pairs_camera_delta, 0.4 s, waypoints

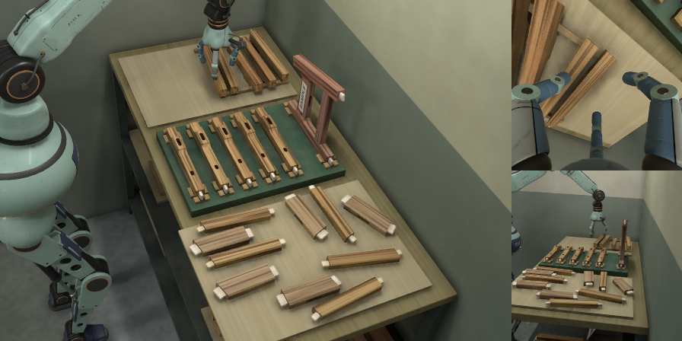R -121 -327 1976, -7 69 72, -89 28 -35, 86, tips 0 -51 147, 44 25 147, -44 25 147. Base. Camera 1315, 7 -69 -72

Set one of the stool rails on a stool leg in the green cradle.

position x=+0 y=+0 z=+0 rotation rx=+0.0 ry=+0.1 rz=+0.1 grip=+1 thumb thumb_x=+0 thumb_y=+0 thumb_z=+0 index index_x=+1 index_y=+0 index_z=-1 middle middle_x=+0 middle_y=+0 middle_z=+0 | base forward=+0 left=-7 turn_left=+0.0
